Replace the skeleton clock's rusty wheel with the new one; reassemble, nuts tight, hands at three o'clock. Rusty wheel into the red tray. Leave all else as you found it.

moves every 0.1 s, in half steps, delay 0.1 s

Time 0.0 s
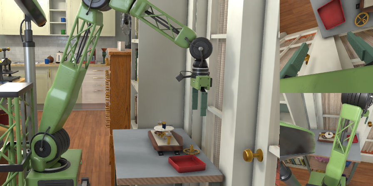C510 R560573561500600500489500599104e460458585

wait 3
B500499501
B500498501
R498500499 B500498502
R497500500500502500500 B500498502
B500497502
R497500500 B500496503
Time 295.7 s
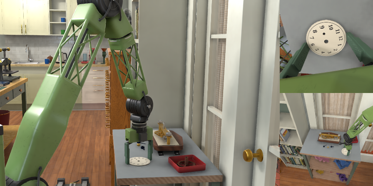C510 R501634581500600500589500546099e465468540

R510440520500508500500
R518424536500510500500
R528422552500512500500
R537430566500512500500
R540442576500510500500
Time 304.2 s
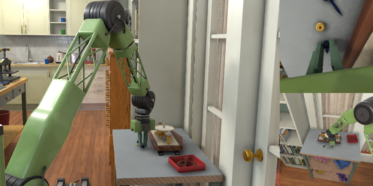C510 R506635625500600500589500546016e467482565

R502436501
R511424506500504500500
R525416514500510500500
R544420524500512500500
R560430534500510500500
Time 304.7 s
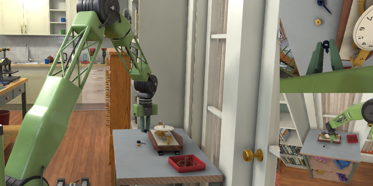C510 R510615627500600500591500541016e462475556

R572444541500510500500
R580458544500512500500
R574480542500512500500
R560500534501510498500
R537510521501510498500
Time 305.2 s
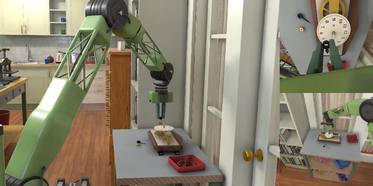C510 R529603638500600500595501531016e470479558

R515514509500510500500
R503510502500506500500
hold
hold
hold
R501508498
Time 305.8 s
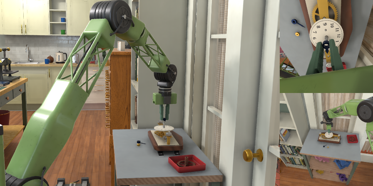C510 R533605640500600500597500526016e473482561

R501518498
R500522500
R500520500
R500520500
R500520500
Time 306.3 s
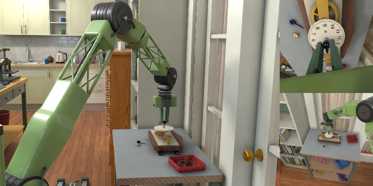C510 R533609640500600500597500526016e474483562

R500518500
R500516500
R500512500
hold
hold
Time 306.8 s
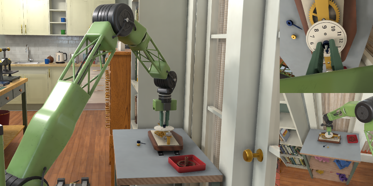C510 R533613639500600500597500526016e475485563

R500508500
R500514500
R500514500
R500510500
R500508500
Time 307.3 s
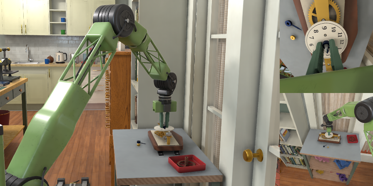C510 R533615639500600500597500526016e476485564

hold
hold
R500504500
R500500500500498500510
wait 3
R500496500
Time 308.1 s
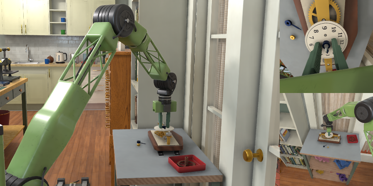C510 R533615639500600500596500527027e476485564

R500484500
R500470500
R500460500
R496458502500496500500
R481458505500482500500
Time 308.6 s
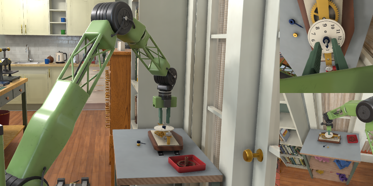C510 R533608639500600500596500527027e474483562

R460464509500468500500
R433490514500464500500
R415520518500464500500
R414548520500464500500
R424562517500464500500
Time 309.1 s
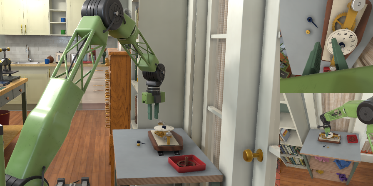C510 R517606643500600500584500555027e465479561

R435574516500464500500
R445582513500464500500
R461580508499464502500
R479570504499464502500
R492548501500466500500
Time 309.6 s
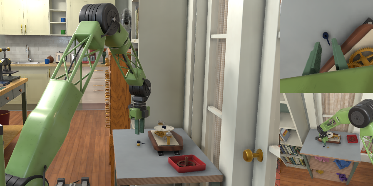C510 R502627646500600500560500580027e461484571

R496526499502468501500
R500510500502480501500
R502504501500494500500
hold
R500498500
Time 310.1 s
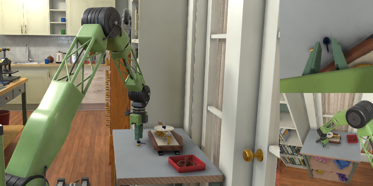C510 R501632647500600500543500590027e463487575

hold
hold
R500514500500498500500
R500526500500496500500
R502526501500496500500
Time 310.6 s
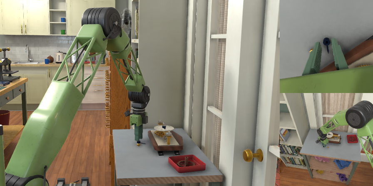C510 R501634646500600500543500590027e463487575

R501516498
R500510497
R500504500
hold
R500500500500500500482
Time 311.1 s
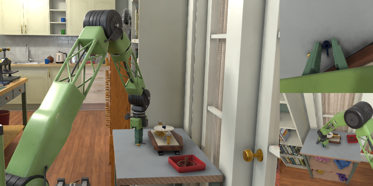C510 R501637647500600500541500591027e464489577

hold
hold
hold
hold
hold
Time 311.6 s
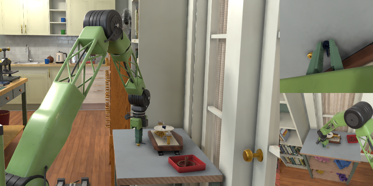C510 R501637646500600500541500591016e464489577

R500498500
R500482500500494500500
R500462500500488500500
R506434499500480500500
R514414498500476500500
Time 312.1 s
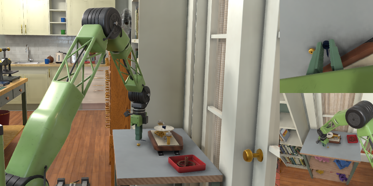C510 R501632646500600500535500594016e463487575

R523406493500474500500
R536408492500472500500
R551416489500472500500
R567428486500472500500
R582448482500474500500
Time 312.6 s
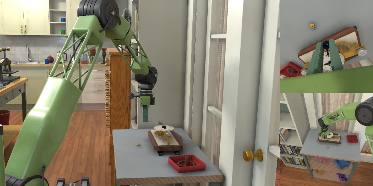C510 R511607644500600500510500600016e461479563

R589470480498474499500
R579496483498472499500
R564516486500472500500
R539522492500474500500
R515518497500476500500
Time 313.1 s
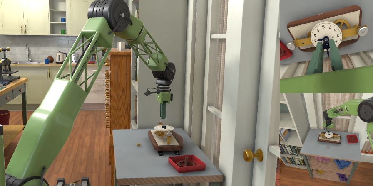C510 R532604640500600500483500599016e472481560

R502510501501484498500
R500504500
hold
hold
R502508501500506500500
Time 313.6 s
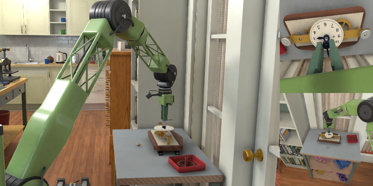C510 R533605640500600501474499597016e473482560

R502516501500512500500
R500520500
R500518500
R500516500
R500514500
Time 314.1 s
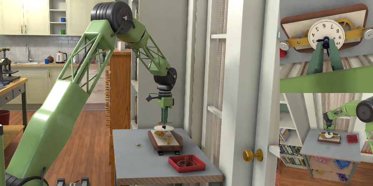C510 R533610640500600501479500598016e474483562

hold
hold
hold
R500506500
R500512500
hold
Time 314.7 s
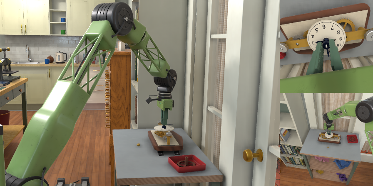C510 R533612640500600501479499598016e475484563

R500502500
hold
hold
R500502500500500500510
R500502500500500500509
hold
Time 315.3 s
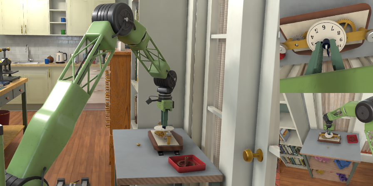C510 R533612640500600500479500598025e475484563

hold
R500492500
R500478500
R498466499500496500500
R496460499500490500500
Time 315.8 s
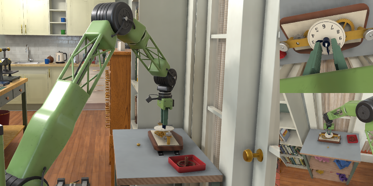C510 R533609640500600501479500598025e474483562

R480462497500482500500
R455472493499474502500
R433494489500468500500
R421522485498468499500
R418542485498468499500
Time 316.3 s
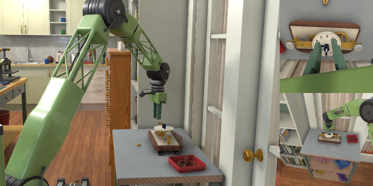C510 R521604638500600500457500590025e467478558

R424558487500468500500
R436570488499468502500
R447578490499468502500
R462578494500468500500
R477566497502470501500
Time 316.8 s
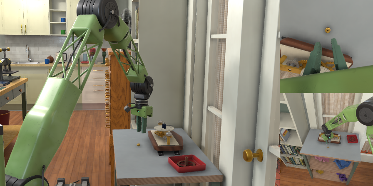C510 R503622634500600500432500573025e461478562

R488548499502470501500
R497530498500468500500
R500514500500476500500
R500504500500490500500
hold
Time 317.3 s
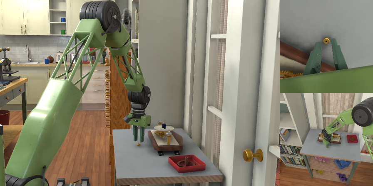C510 R501632634500600500415500553025e463482567

hold
hold
R500514500
R500528500
R500528500
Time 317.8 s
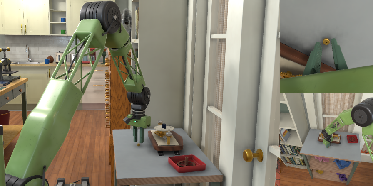C510 R501633634500600500415500553025e463482568

R500518500
R500510500
R500504500
hold
R500498500500500500481
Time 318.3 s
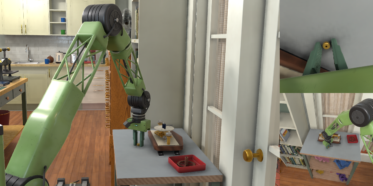C510 R501637634500600500415500553025e464484570

R500500500
hold
hold
hold
hold
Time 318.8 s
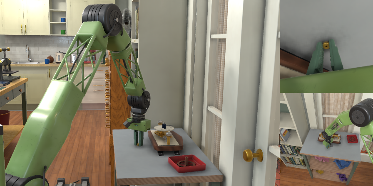C510 R501637634500600500415500553016e464484570

R500496500500498500500
R500482500500492500500
R503464500500484500500
R507450500500474500500
R512444501500466500500
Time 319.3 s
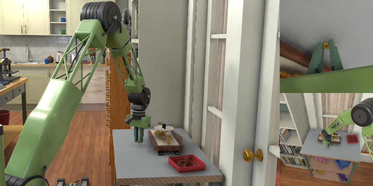C510 R501631634500600500411500545015e463482568

R518442503500464500500
R524444505500464500500
R529450505499464502500
R534450506498464499500
R538454509500464500500
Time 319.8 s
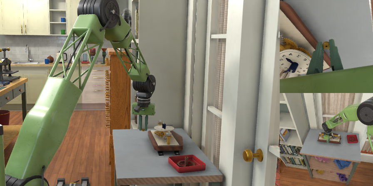C510 R508616635500600500401500512015e462477561

R541458509500464500500
R547464508500464500500
R547466508500464500500
R553472510500464500500
R555476510501464498500
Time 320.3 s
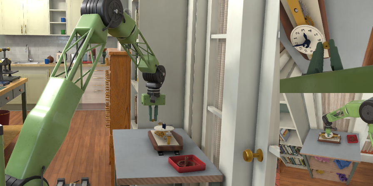C510 R520605637499600500403499477015e465477558

R555486510501464498500
R551498509500464500500
R537512508500464500500
R516514502500466500500
R503508500500480497500
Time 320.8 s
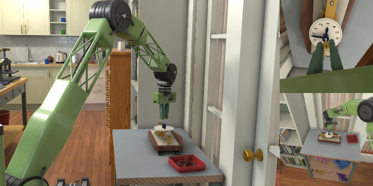C510 R532604640499600500416500445015e473481560

hold
R499500502500500500500
R500500500
R500502500
R500508500
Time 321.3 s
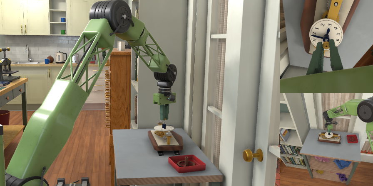C510 R533605640500600500420500440015e473482561

R500512500
R500514500
R500510500
R500506500
hold
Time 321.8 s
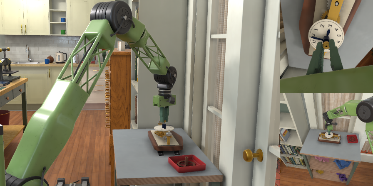C510 R533608640500600500420500441015e474483562

hold
R500506500
R500512500
R500510500
R500504500
hold
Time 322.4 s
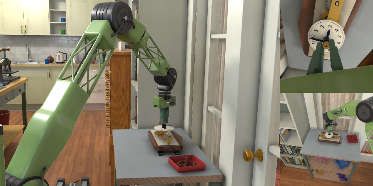C510 R533609640500600500420500441015e474483562

hold
R500504500500514500500
R500504500500534500500
R500504500500554500500
R500504500500570500500
R500504500500578500500
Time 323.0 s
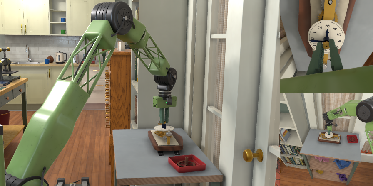C510 R533609640500600500408500461015e474483562

R500504500500580500500
R500504500500580500500
R500504500500580500500
R500504500500580500500
R500504500500580500500
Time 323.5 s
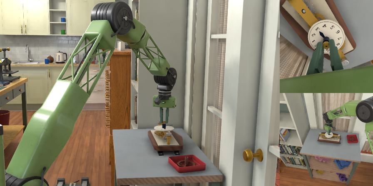C510 R533609640500600500406500534015e474483562

R500504500500580500500
R500504500500580500500
R500504500500580500500
R500504500500580500500
R500504500500580500500
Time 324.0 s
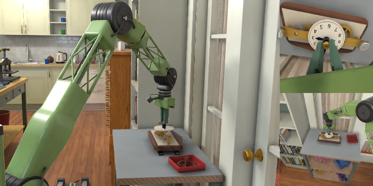C510 R533609640500600500455500589015e474483562

R500504500500580500500
R500504500500580500500
R500504500500580500500
R500504500500580500500
R500504500500580500500
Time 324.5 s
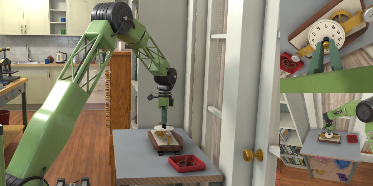C510 R533609640500600500529500596015e474483562

R500504500500580500500
R500504500500580500500
R500504500500580500500
R500504500500580500500
R500504500500580500500
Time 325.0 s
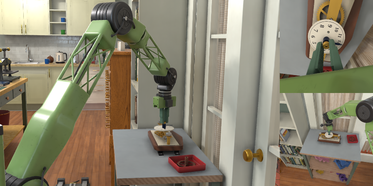C510 R533609640500600500587500550015e474483562

R500504500500580500500
R500504500500580500500
R500504500500582500500
R500504500500576500500
R500504500500546500500
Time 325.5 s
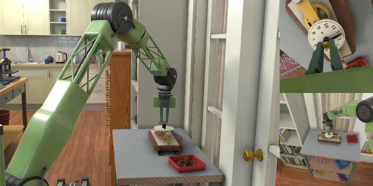C510 R533609640500600500597500476015e474483562

R500504500500516500500
hold
hold
R500502500500484500510
R500500500500466500507
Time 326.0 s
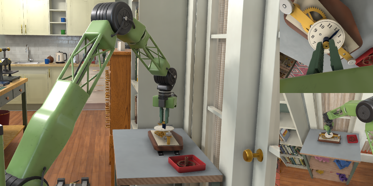C510 R533609640500600500590500457015e474483562

R500500500500446500500
R500500500500430500500
R500500500500422500500
R500500500500422500500
R500500500500422500500
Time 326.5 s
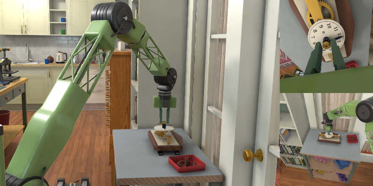C510 R533609640500600500600500510023e474483562

R500500500500420500500
R500500500500420500500
R500500500500422500500
R500500500500422500500
R500500500500422500500
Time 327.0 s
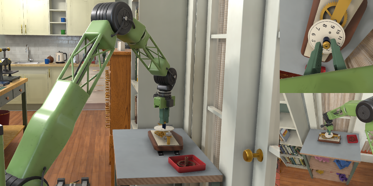C510 R533609640500600500565500576023e474483562

R500500500500422500500
R500500500500420500500
R500500500500420500500
R500500500500422500500
R500500500500422500500
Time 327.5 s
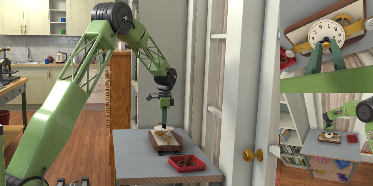C510 R533609640500600500495500600023e474483562

R500500500500420500500
R500500500500420500500
R500500500500422500500
R500500500500422500500
R500500500500422500500
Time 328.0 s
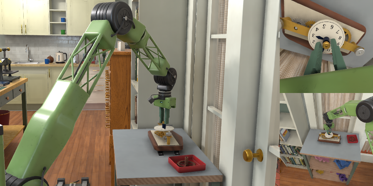C510 R533609640500600500428500569023e474483562

R500500500500422500500
R500500500500420500500
R500500500500420500500
R500500500500422500500
R500500500500422500500
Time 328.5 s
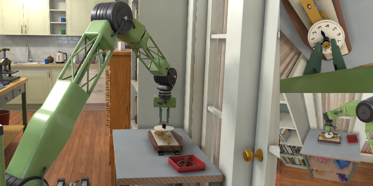C510 R533609640500600500400500500023e474483562

R500500500500420500500
R500500500500420500500
R500500500500422500500
R500500500500422500500
R500500500500422500500
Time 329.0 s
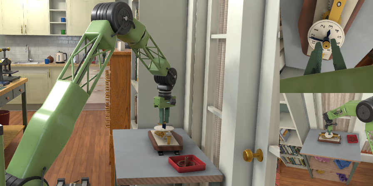C510 R533609640500600500428500431023e474483562

R500500500501422498500
R500500500501420498500
R500500500500420500500
R500500500500422500500
R500500500500422500500
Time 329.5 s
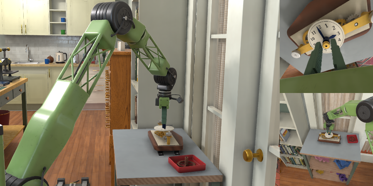C510 R533609640500600500495500400023e474483562

R500500500500420500500
R502502501500420500500
R500500500500442500483
R500498500500502500500
R500500500500556500500
